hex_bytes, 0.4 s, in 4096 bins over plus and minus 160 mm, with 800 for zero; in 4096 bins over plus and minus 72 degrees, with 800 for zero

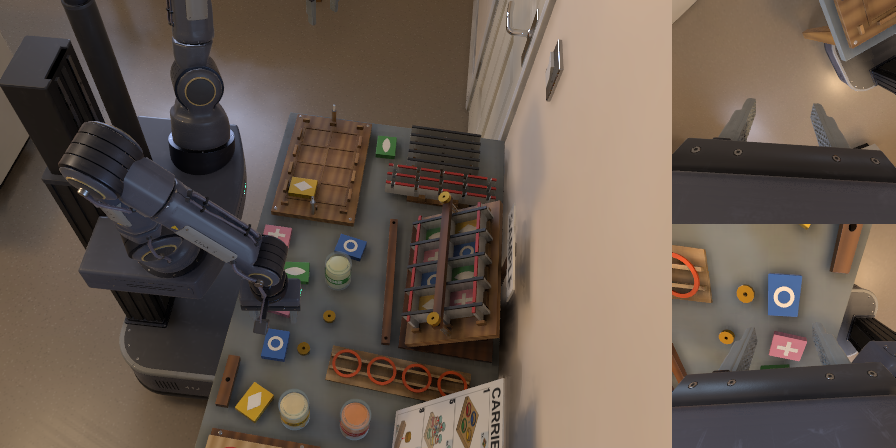R -107 1148 538, 0 100 1, -100 0 0, 65. L -18 1022 1313, 0 100 0, -72 0 -69, 65. Base. Camera 1245, 1 83 55, 100 -1 0

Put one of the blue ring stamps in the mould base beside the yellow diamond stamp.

8E881194E7FC8028BF6828047FD80180080080068A800800800
